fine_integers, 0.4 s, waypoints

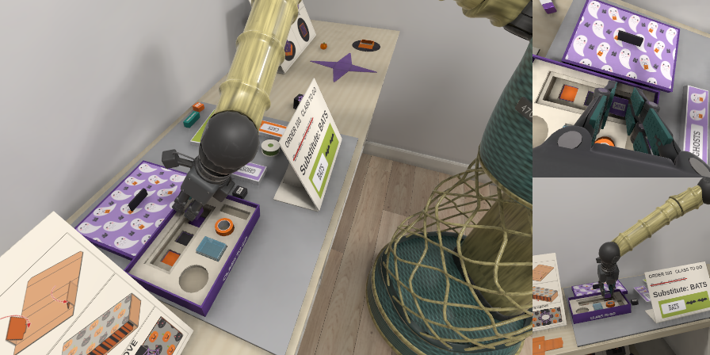R 878 17 76, 44 -25 -86, -50 -87 -1, 27. Base. Camera 760 438 561, -7 -70 -71, -99 12 -2
87787,1674,7558,28170,-7498,7637,2676,0,0,0

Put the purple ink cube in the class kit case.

87749,1662,5518,28153,-7522,7639,0,4,0,3
